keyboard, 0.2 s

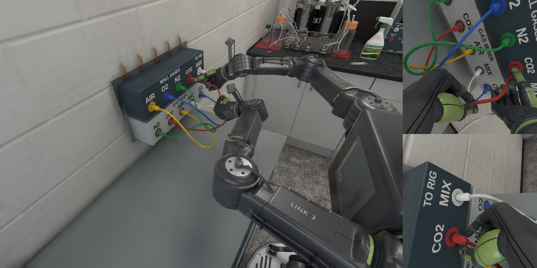R -33 416 818, -96 27 8, 23 59 78, 7, tips 15 31 124, 15 62 125, 7 44 74, -10 40 66, -21 39 60. L 66 448 722, 2 8 100, 79 -61 3, 0, tips 15 -44 125, 18 -52 126, 7 -45 63, -11 -43 56, -22 -42 51. Base. Camera 694, -3 66 75, 100 4 0

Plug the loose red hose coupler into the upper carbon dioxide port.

R> thumb 0 -2 0 index 0 -3 0
